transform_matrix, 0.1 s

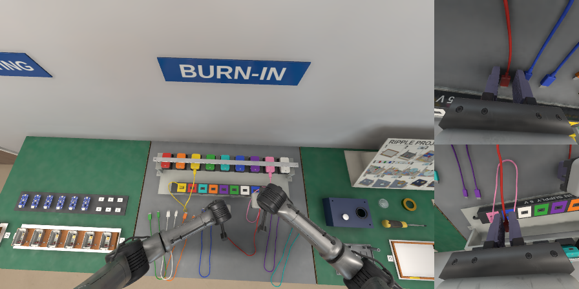R 272 -175 149, 0 0 -100, 4 100 0, 11. L 245 -9 15, 7 0 -100, -1 100 0, 26. Base. Head 0 69. Camera 216 0 941, 36 0 -93, 0 -100 0
right matrix: -0.999 0.041 0.003 0.272 0.041 0.999 -0.001 -0.175 -0.003 -0.001 -1.000 0.149; gripper: 0.011
left matrix: -0.998 -0.014 0.067 0.245 -0.014 1.000 0.003 -0.009 -0.067 0.002 -0.998 0.015; gripper: 0.026
base: 0.000 0.000 0.000
head: -0.001 1.199

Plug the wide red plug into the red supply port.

right gripper: 0.000
left matrix: -0.998 -0.013 0.067 0.245 -0.013 1.000 0.002 -0.009 -0.067 0.002 -0.998 0.013
